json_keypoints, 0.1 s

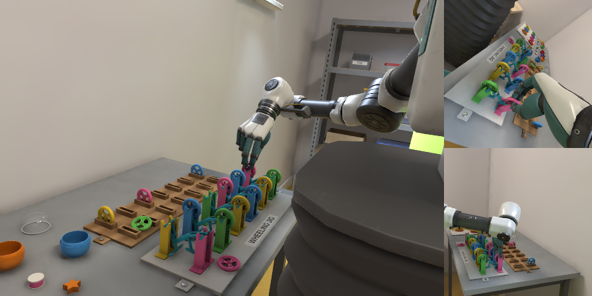R 392 -443 87, 13 7 -99, 0 100 7, 9, tips 15 35 124, 23 57 125, 6 60 125, -10 43 56, -22 42 51. Base. Camera 93 383 359, 41 -87 -26, -89 -45 10
{"arm": {"points": [376.4, -450.7, 205.8, 392.5, -457.0, 86.2, 392.4, -428.0, 88.2], "thumb": [14.6, 34.6, 124.2], "index": [23.0, 57.2, 124.9], "middle": [6.4, 60.2, 124.7], "ring": [-10.0, 43.2, 55.7], "little": [-21.8, 41.6, 51.0]}, "base": [0.0, 0.0, 0.000]}

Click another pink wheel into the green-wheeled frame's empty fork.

{"arm": {"points": [376.7, -450.5, 203.5, 392.8, -462.2, 83.5, 392.7, -422.6, 86.2], "thumb": [14.7, 29.7, 124.3], "index": [23.5, 66.3, 124.9], "middle": [6.5, 63.3, 124.8], "ring": [-10.0, 41.0, 61.5], "little": [-21.3, 39.9, 55.7]}}
